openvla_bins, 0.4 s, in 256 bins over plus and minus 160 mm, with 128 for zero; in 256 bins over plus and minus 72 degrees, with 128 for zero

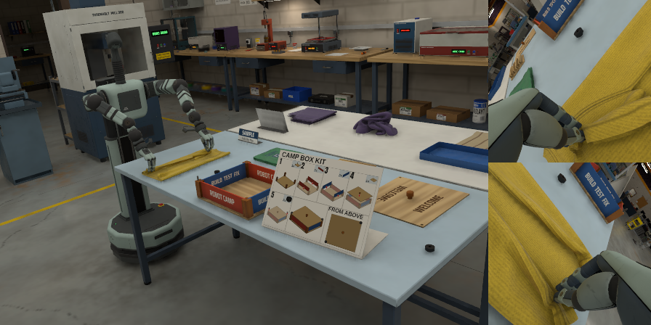R -486 36 2344, 10 93 34, 69 19 -70, 0, tips 12 33 105, 17 41 105, 5 41 105, -11 39 103. L -207 -72 2509, 10 93 35, -69 -19 70, 0, tips 11 -31 106, 15 -42 105, 2 -39 106, -11 -38 102. Base. Camera 1613, -10 -93 -34

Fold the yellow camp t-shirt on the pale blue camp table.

129 128 127 128 128 128 0 128 128 128 128 128 128 128 128 128 128 128 128 129 129 128 128 128 128 0 128 128 128 128 128 128 128 128 128 128 128 128 128 128 128
